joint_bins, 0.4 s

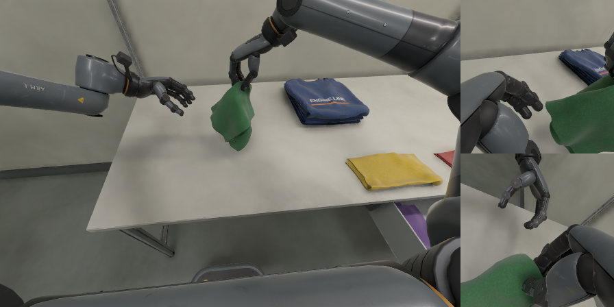R joints 85 66 -64 100 112 -63 -13, 594 -84 1086, -4 3 -100, 41 91 1, 0, tips 24 43 121, 25 62 126, 6 58 126, -13 51 121. L joints 123 67 -147 104 34 30 133, 588 97 1034, -30 -70 -65, -95 29 12, 62, tips 17 -7 124, 27 -86 125, 6 -86 124, -16 -86 121. Torso joints 617. Base. Head -5 52. Camera 125 -6 1365, 61 -5 -79, -9 -100 0

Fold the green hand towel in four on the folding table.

126 116 136 106 146 108 83 0 128 128 128 128 128 128 128 128 128 128 127 128 123 125 137 117 108 137 150 166 128 128 128 128 128 128 128 128 128 128 128 128 128 128 128 128 128 128
